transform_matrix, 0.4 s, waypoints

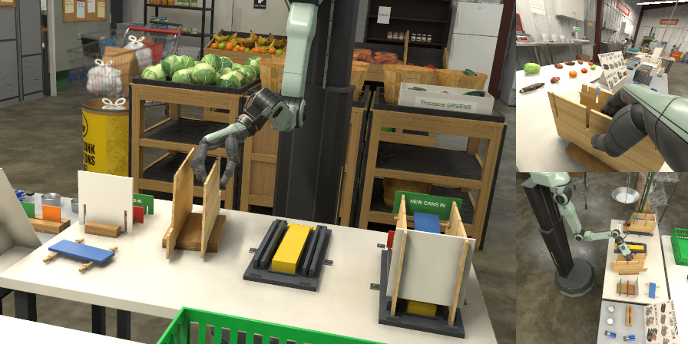R 674 45 165, 45 21 -87, 54 -84 8, 27, tips 20 33 148, 27 79 150, 5 79 150, -16 80 146. Base. Camera 1909 780 624, -86 -42 -29, -46 88 7
matrix: 0.712 0.536 0.453 0.674 0.501 -0.840 0.206 0.045 0.491 0.080 -0.867 0.165; gripper: 0.027; thumb: 0.020 0.033 0.148; index: 0.027 0.079 0.150; middle: 0.005 0.079 0.150; ring: -0.016 0.080 0.146
base: 0.000 0.000 0.000

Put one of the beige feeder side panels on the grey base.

matrix: 0.712 0.536 0.454 0.675 0.501 -0.840 0.206 0.045 0.492 0.081 -0.867 0.164; gripper: 0.017; thumb: 0.020 0.040 0.148; index: 0.027 0.071 0.150; middle: 0.005 0.071 0.150; ring: -0.016 0.078 0.146
